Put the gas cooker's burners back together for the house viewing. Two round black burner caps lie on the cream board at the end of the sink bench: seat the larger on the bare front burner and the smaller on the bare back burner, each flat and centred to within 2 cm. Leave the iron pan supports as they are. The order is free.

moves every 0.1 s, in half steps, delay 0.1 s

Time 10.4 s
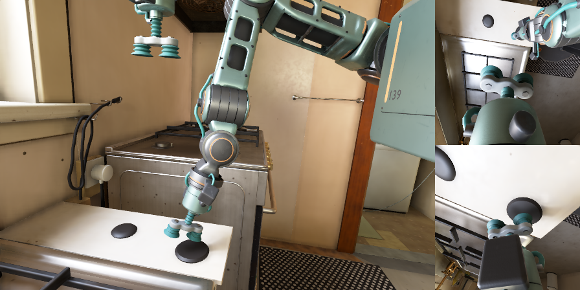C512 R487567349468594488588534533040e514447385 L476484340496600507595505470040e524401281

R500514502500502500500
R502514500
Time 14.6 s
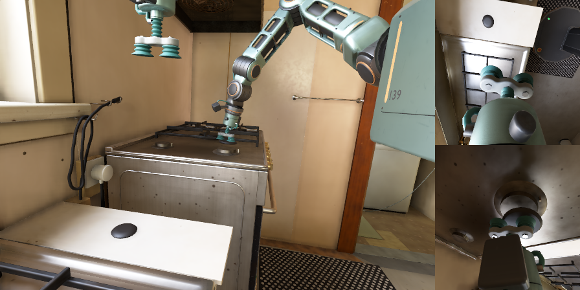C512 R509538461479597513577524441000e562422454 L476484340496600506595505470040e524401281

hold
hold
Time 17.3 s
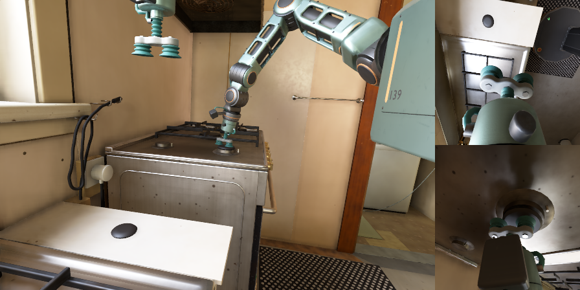C512 R507541460480597514577524442040e557425454 L476484340496600506595505470040e524401281

hold
hold
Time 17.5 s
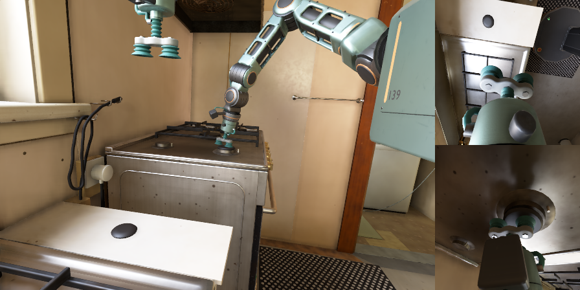C512 R507542461479597515577526442040e557425454 L476484340496600506595505470040e524401281

R501492494
R498480490502496502500
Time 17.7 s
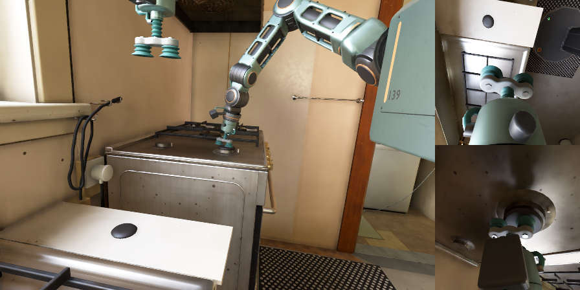C512 R507541461479597515577526442040e558424453 L476484340496600506595505470040e524401281

R488466478503490504500
R476456460503484506500
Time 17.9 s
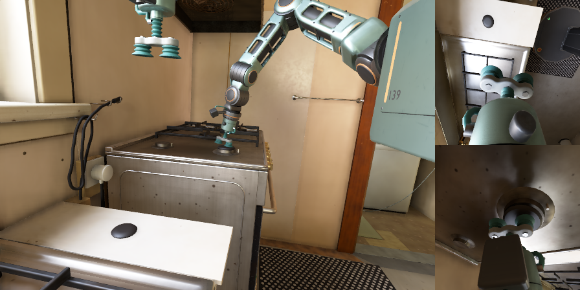C512 R507539459478596516578527444040e559422452 L476484340496600506595505470040e524401281

R462456440503482508500
R451464422503478508500
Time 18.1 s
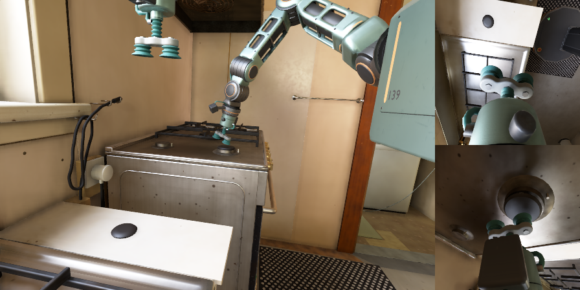C512 R504534455475596515581529449040e558418449 L476484340496600506595505470040e524401281

R443474411503476508500
R442486409503476508500
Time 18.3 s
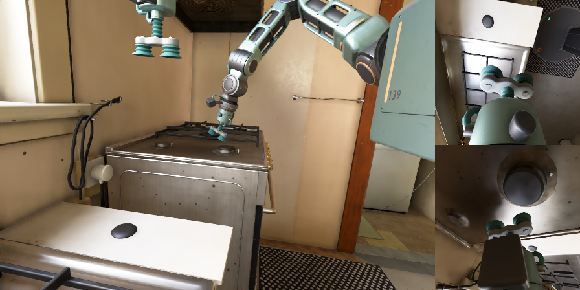C512 R498530446471595514584532456040e554416443 L476484340496600506595505470040e524401281

R444494409504476509500
R442500407504476509500
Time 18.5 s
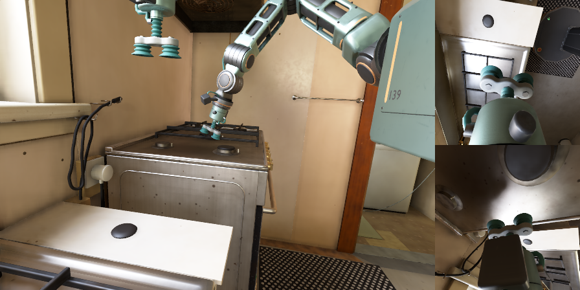C512 R492529436467594513587535464040e549416438 L476484340496600506595505470040e524401281

R444506409504476509500
R444512409503478508500
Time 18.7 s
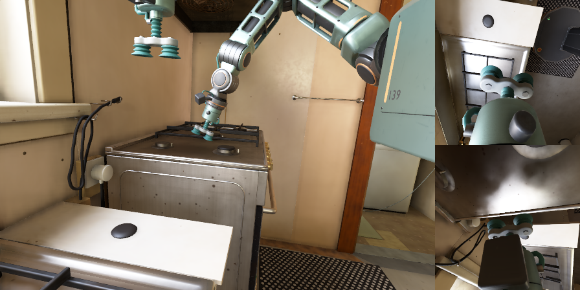C512 R484529424462592511588539475040e543417432 L476484340496600506595505470040e524401281

R442516409503480506500
R442520409500482502500
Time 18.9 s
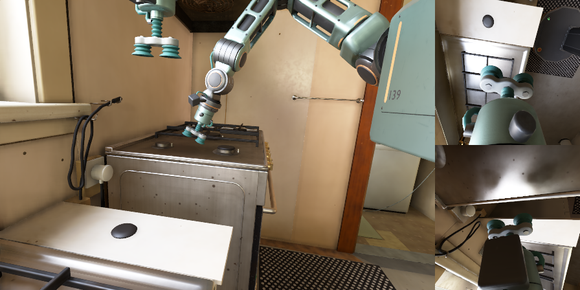C512 R480531416460591509589541481040e537419426 L476484340496600506595505470040e524401281

R444524409500484500500
R447528412500484498500
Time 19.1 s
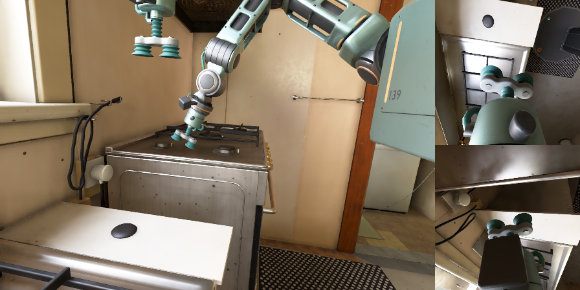C512 R472534404460591506590541488040e532422419 L476484340496600506595505470040e524401281

R447534414500484498500
R448538416500484498500
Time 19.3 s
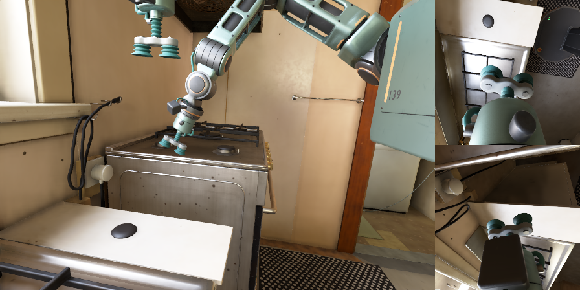C512 R466537395460592504592540493040e527426413 L476484340496600506595505470040e524401281

R450544418500484498500
R451550420500484498500
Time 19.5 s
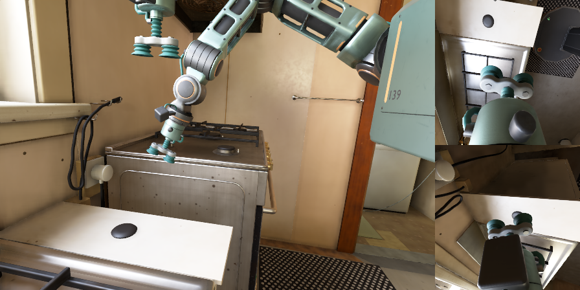C512 R462540388461592502592539497040e522432406 L476484340496600506595505470040e524401281

R453558423498484498500
R456564427498484500500
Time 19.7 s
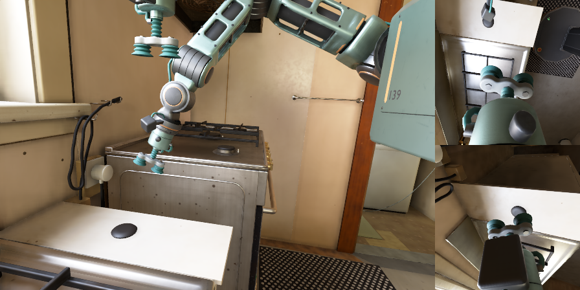C512 R456546379462593500593538503040e518439400 L476484340496600506595505470040e524401281

R462568438500486500500
R468574449500486500500
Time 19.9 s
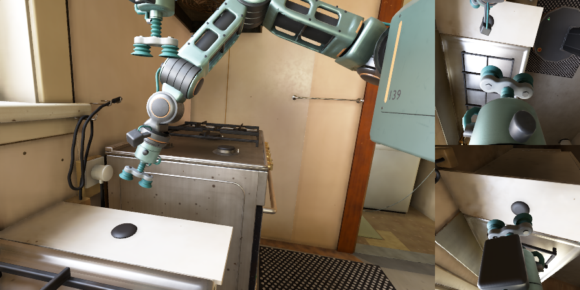C512 R452553371463593497592537508040e514447395 L476484340496600506595505470040e524401281

R477568464500488500500
R488556478500490500500
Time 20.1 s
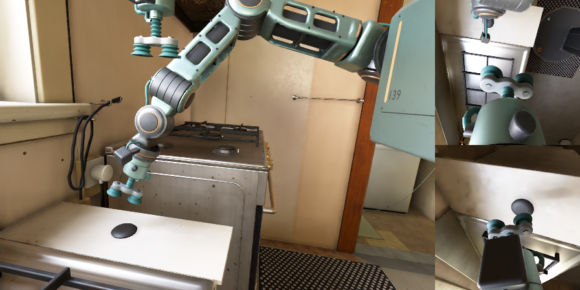C512 R448561366464593495592537513040e512455391 L476484339496600507595505470040e524401281

R494536491
R500516498
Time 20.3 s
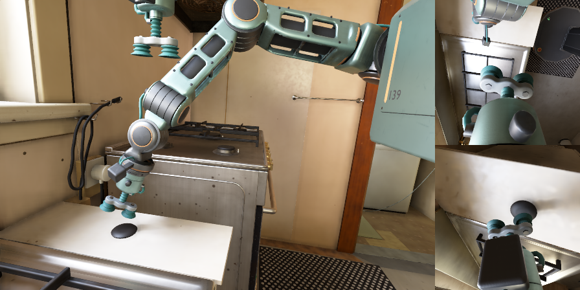C512 R447566364464593494592536516040e512460390 L476484339496600507595505470040e524401281

R502504500500500500500
hold
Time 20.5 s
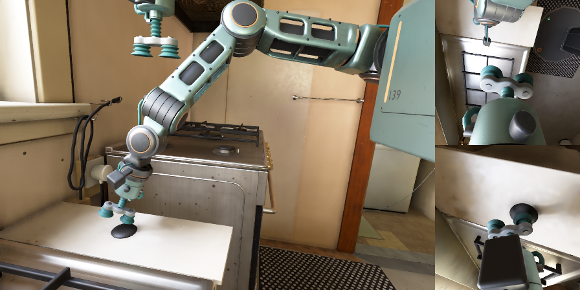C512 R447568364464593494592537516040e511460390 L476484340496600506595505470040e524401281

hold
R502502500500500500460
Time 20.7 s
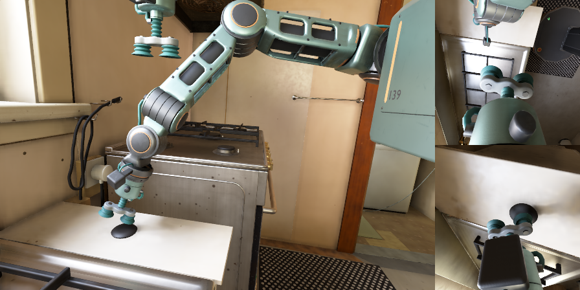C512 R447567364464593494592536516040e512460390 L476484340496600506595505470040e524401281

R502508500
R502512500
